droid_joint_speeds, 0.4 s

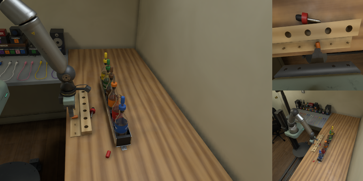R joints 17 32 9 123 -12 26 2, 458 -64 32, 0 0 -100, 0 -100 0, 0. Torso joints 512. Base. Camera 516 -838 655, 27 80 -53, 96 -27 9

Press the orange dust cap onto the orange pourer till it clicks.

[-0.04, -0.02, 0.00, 0.03, 0.00, -0.02, 0.04, 1.00, 0.000, 0.000, 0.000, 0.000]
